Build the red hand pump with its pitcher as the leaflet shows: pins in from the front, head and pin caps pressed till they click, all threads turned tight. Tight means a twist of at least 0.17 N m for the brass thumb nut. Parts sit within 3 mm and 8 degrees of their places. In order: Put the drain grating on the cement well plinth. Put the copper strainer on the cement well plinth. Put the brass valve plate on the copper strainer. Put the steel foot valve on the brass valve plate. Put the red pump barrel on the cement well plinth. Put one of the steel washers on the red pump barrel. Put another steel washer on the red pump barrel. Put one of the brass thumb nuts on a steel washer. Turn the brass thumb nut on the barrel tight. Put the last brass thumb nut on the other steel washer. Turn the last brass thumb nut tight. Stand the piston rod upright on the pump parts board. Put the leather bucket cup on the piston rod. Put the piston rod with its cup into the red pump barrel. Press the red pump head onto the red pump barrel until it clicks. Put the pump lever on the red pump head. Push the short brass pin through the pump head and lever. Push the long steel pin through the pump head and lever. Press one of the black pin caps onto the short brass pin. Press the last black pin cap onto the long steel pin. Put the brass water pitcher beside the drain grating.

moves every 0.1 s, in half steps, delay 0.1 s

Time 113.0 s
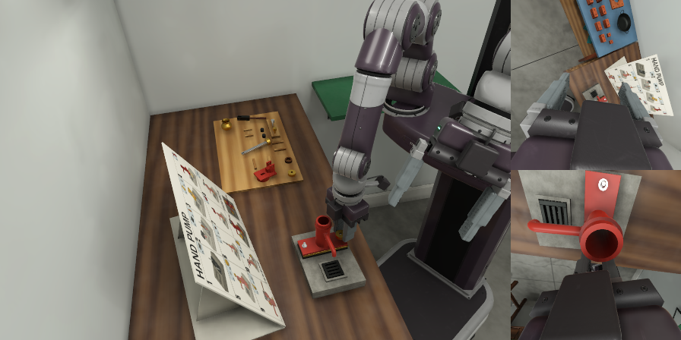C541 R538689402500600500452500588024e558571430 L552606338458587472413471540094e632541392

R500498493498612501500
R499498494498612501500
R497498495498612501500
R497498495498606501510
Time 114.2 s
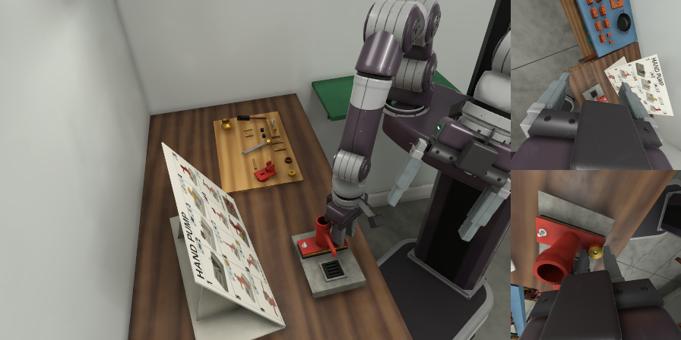C541 R537690400499600500575500567029e558572429 L551606339458587472413471540094e632541392

R505498504500454500500
R506498506500412500500
R505498509500392500500
R503498510500388500500
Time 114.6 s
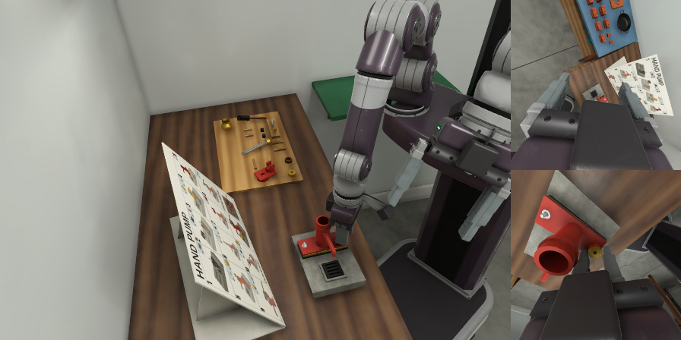C541 R538690400500600500539500592029e558572429 L552606339458587472413471540094e632541392

R501498509500386500500
R498498508500386500500
R496500509500388500500
R496500509501388502500
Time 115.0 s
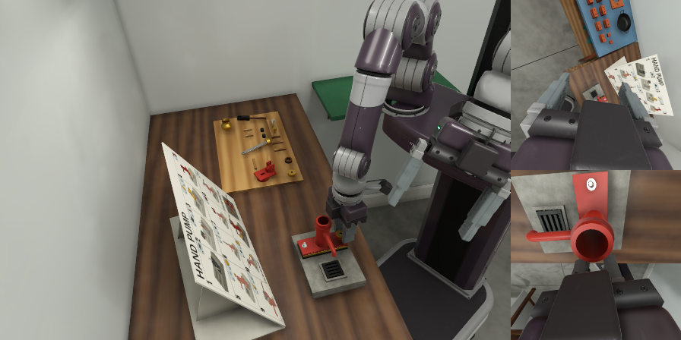C541 R538689402500600499458501591029e558571430 L552605339458587472413471540094e632541392

R495498508501388502500
R496498505500396500471
R498498504500434500500
hold
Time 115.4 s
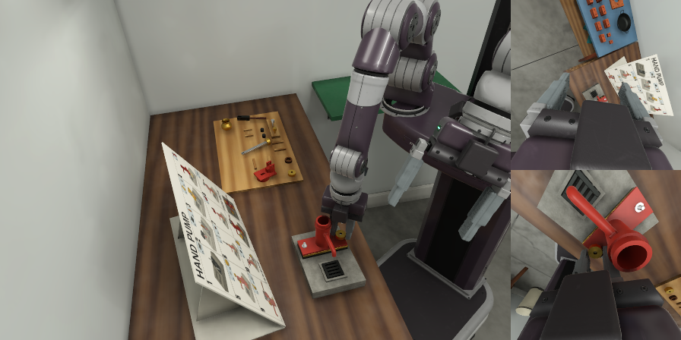C541 R537690403500600500407500536024e557571431 L552605339458587472413471540094e632541392

R501498502501496502500
R501498502501508502500
R504498500500546500500
R506498499500588500500
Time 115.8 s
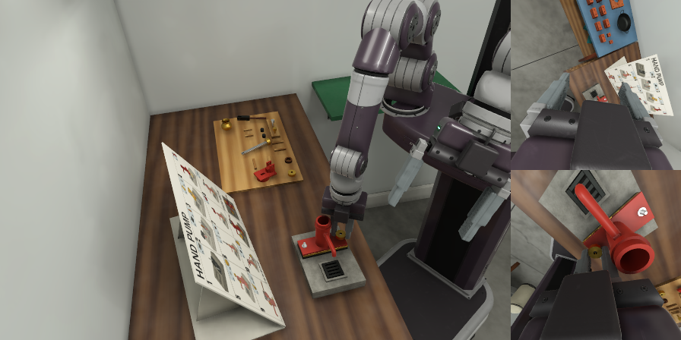C541 R537690403500600500407500537023e557571431 L552605338458587472413471540094e632541392

R507498496500608500500
R506498494500612500500
R505498492500614500500
R503498493498614501500
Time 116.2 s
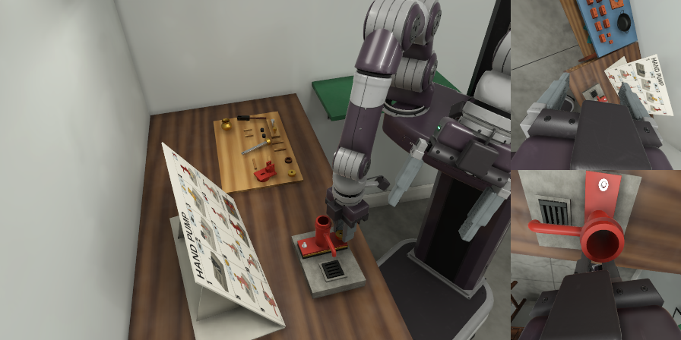C541 R538690402500600501461499592023e558571430 L552605339458587472413471540094e632541392

R500498493498612501500
R500498493498612501500
R499498494498612501500
R497498495498604501510
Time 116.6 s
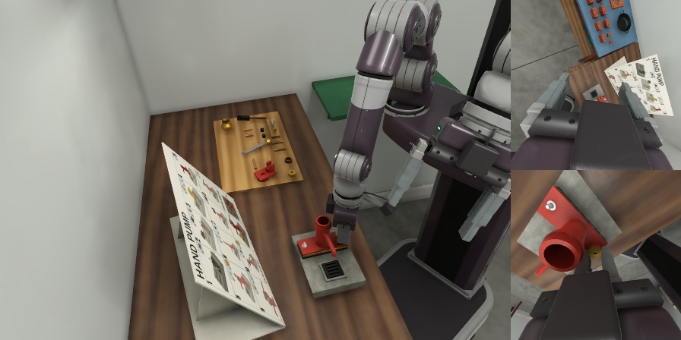C541 R538690400500600501543499590023e558572429 L552606338458587472413471540094e632541392

R498498497498566501506
R500498500498516501500
R503500505500458500500
R505500509500412500500
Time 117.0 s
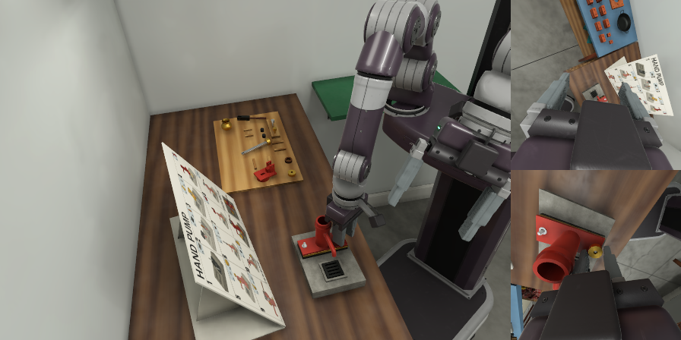C541 R537690400500600500570500571029e558572429 L552605339458587472413471540094e632541392

R505498509500390500500
R503498510500386500500
R501498509500388500500
R499498510500388500500
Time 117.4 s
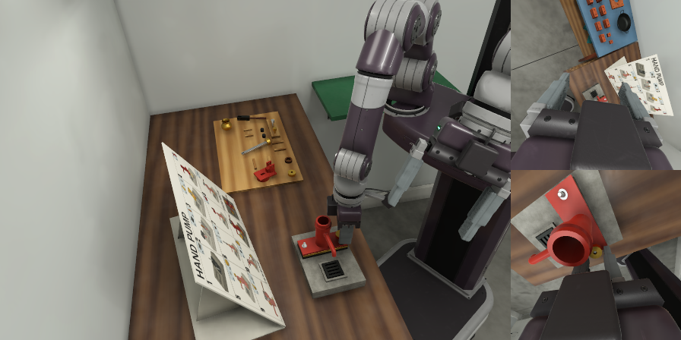C541 R538690401499600500509500600029e558571429 L552605339458587472413471540094e632541392

R498498508500388500500
R498500508500388500500
R495498508502388499500
R494498506502394499471
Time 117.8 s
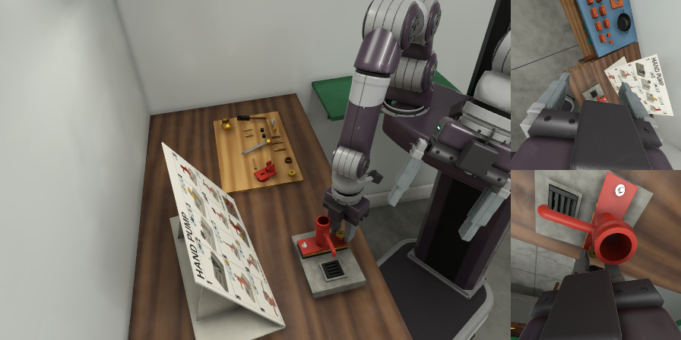C541 R538690403500600500425500566029e558571430 L552606339458587472413471540094e632541392

R497498502500434500500
R499500503500476500500
R501500502
hold
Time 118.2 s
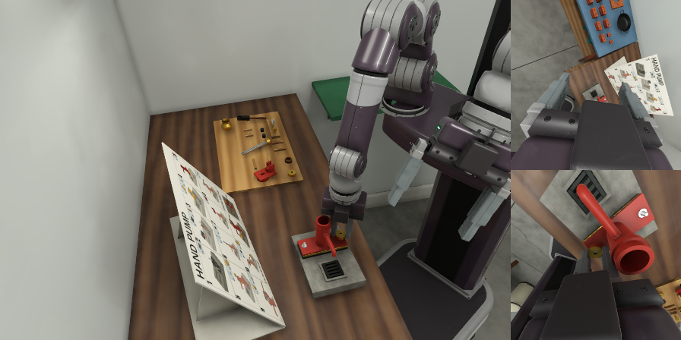C541 R537690403500600500405500531024e557571431 L552605339458587472413471540094e632541392

hold
R504500500500546500500
R508500498500594500500
R507500496500612500500
R506500494500612500500
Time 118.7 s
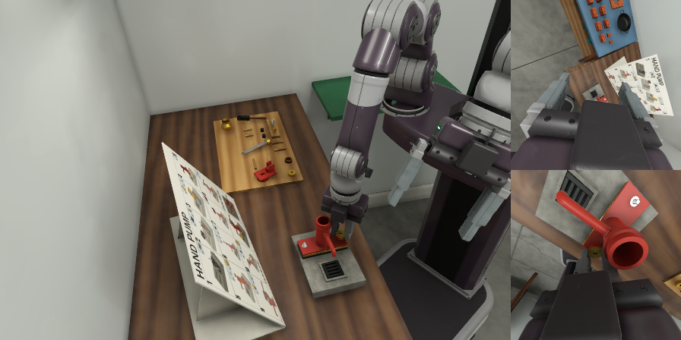C541 R537690403500600500421500561024e557571430 L552605339458587472413471540094e632541392

R506500494500612500500
R503500493500612500500
R502500492500612500500
R500500493500612500500
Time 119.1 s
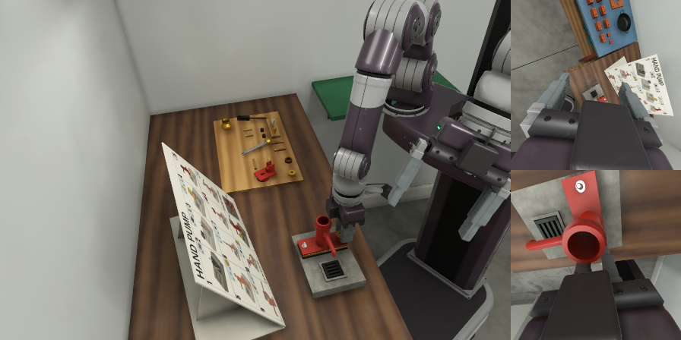C541 R538690402500600500481500598024e558571429 L552606339458587472413471540094e632541392

R499500494498612501500
R497500495498606501510
R499500498498566501505
R500500500498524501500
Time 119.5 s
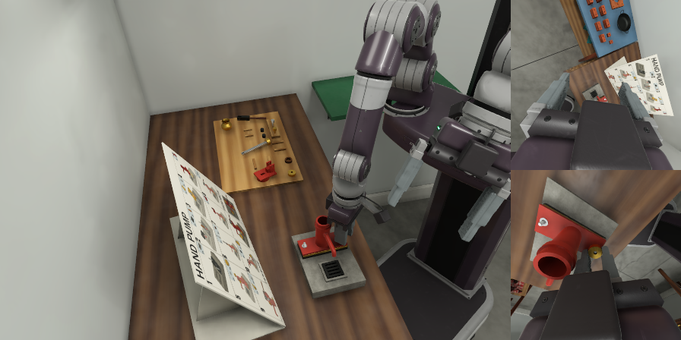C541 R538690400500600500560500580024e558572429 L551606338458587472413471540094e632541392

hold
R501498502500492500500
R505498504500452500500
R506498506500412500500
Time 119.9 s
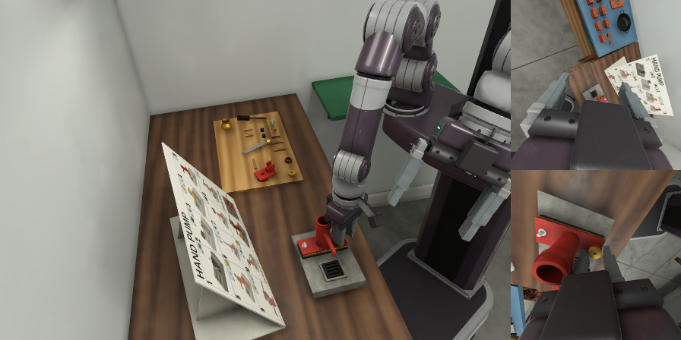C541 R537690400500600500573500568029e558572429 L552605339458587472413471540094e632541392

R505498509500392500500
R502498508500388500500
R501498509500386500500
R499498510500386500500
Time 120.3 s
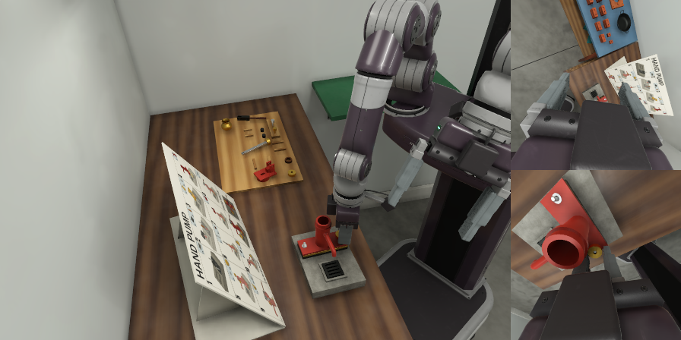C541 R538690401500600500509500600029e558571429 L552605339458587472413471540094e632541392

R496498509500388500500
R496498509500388500500
R495500508501388502500
R496500505501396502471
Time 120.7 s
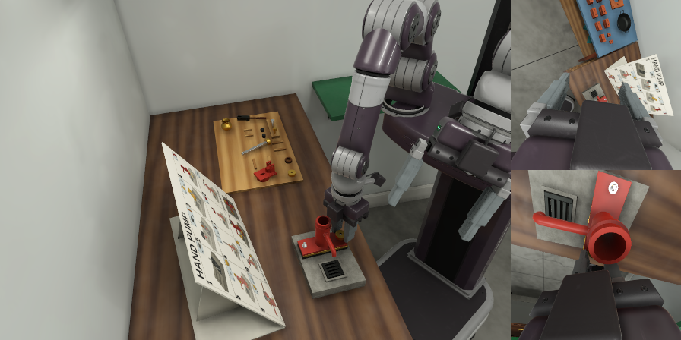C541 R538690403500600500432500573029e557571430 L552606339458587472413471540094e632541392

R498498504500434500500
R499498503500476500500
R501498502500496500500
R501498502500508500500
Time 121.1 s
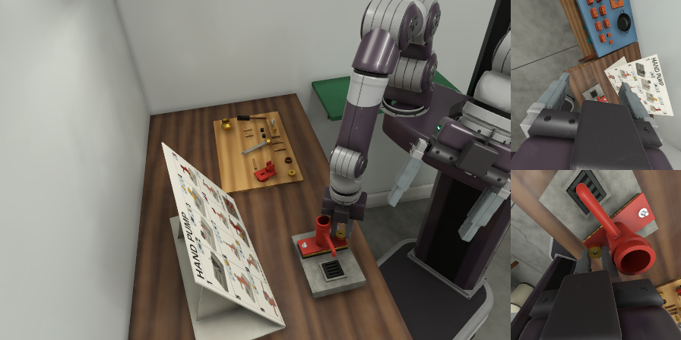C541 R537690403500600500405500531023e557571431 L551606338458587472413471540094e632541392

R504498500500548500500
R506498499500590500500
R507498496500608500500
R506498494500610500500
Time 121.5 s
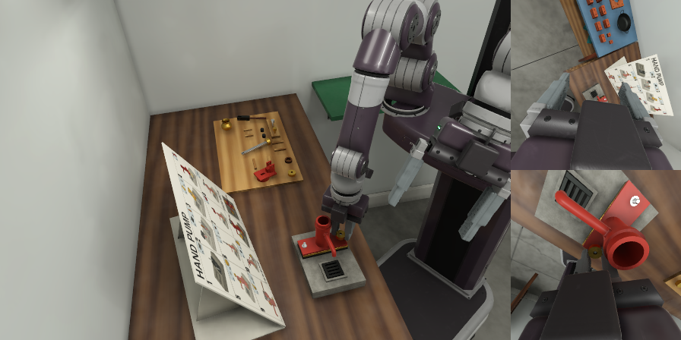C541 R537690403500600500421500561023e557571430 L552605338458587472413471540094e632541392

R505498492500612500500
R503498493500612500500
R500498493498612501500
R500498493498612501500
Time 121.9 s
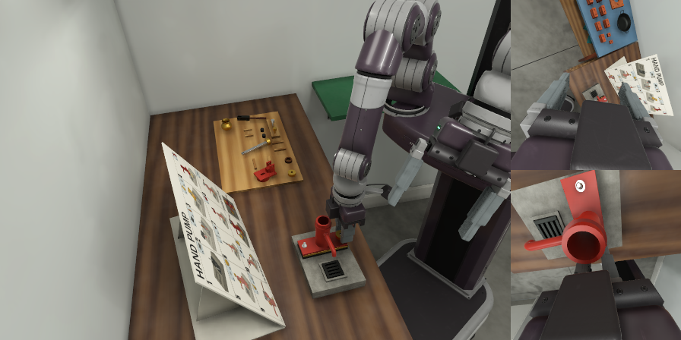C541 R538690401500600501491499600023e558572429 L552605339458587472413471540094e632541392

R499498494498614501500
R497498495498606501510
R499498498498566501506
R500498500
